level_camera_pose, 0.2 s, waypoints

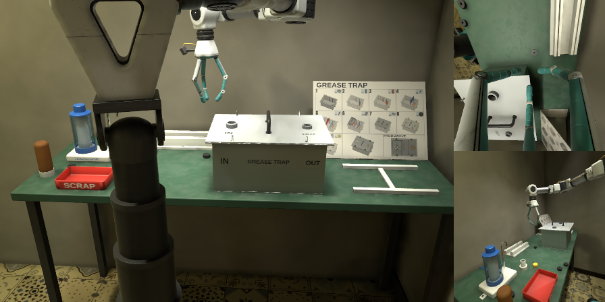R -69 370 1372, 3 100 -7, 65 3 76, 43, tips 0 -28 199, 25 14 199, -24 14 200. Base. Camera 610, -1 39 92, 100 1 0
R483593593503600493565503576043t500500500i500500500m500500500 B500500500

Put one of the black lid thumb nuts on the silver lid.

R478620595503600494562503579043m500499499
